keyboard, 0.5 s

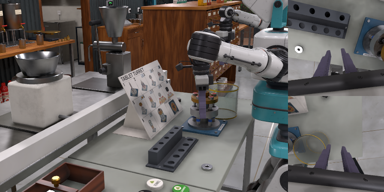R 418 367 1807, 0 100 0, 66 1 75, 35. L 228 474 1307, 7 100 0, 10 -1 99, 34. Base. Camera 614, 0 29 96, 100 2 0

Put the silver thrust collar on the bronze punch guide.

L> a6 f46 s109 k1 e13 l3
